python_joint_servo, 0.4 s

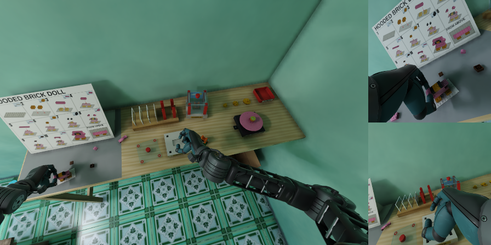R joints 16 40 -51 128 -3 -60 112, 471 -43 920, 31 67 -67, 91 -43 0, 13, tips 18 27 106, 18 67 108, 7 43 74, -10 40 66. L joints -5 76 -22 94 49 -32 38, 477 533 791, -1 -2 -100, -98 -19 1, 4, tips 18 -33 106, 18 -60 107, 7 -44 63, -10 -43 55. Torso joints 368. Base. Head -13 60. Camera 225 -15 1515, 49 -11 -87, -23 -97 0
right.servo_j([0.281, 0.702, -0.898, 2.226, -0.057, -1.048, 1.950])
right.gripper.move(0.013)
right.move_thumb(0.018, 0.027, 0.106)
right.move_index(0.018, 0.067, 0.108)
right.move_middle(0.007, 0.043, 0.074)
right.move_ring(-0.010, 0.040, 0.066)
left.servo_j([-0.088, 1.320, -0.393, 1.646, 0.854, -0.561, 0.661])
left.gripper.move(0.004)
left.move_thumb(0.018, -0.033, 0.106)
left.move_index(0.018, -0.060, 0.107)
left.move_middle(0.007, -0.044, 0.063)
left.move_ring(-0.010, -0.043, 0.055)
torso.move(0.368)
base.move(0.000, 0.000, 0.000)
head.move(-0.227, 1.048)

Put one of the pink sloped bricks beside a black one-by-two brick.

right.servo_j([0.281, 0.703, -0.897, 2.227, -0.056, -1.048, 1.950])
left.servo_j([-0.090, 1.324, -0.391, 1.651, 0.857, -0.562, 0.663])
left.move_thumb(0.018, -0.032, 0.106)
left.move_index(0.018, -0.061, 0.107)
left.move_middle(0.007, -0.043, 0.063)
left.move_ring(-0.010, -0.042, 0.056)
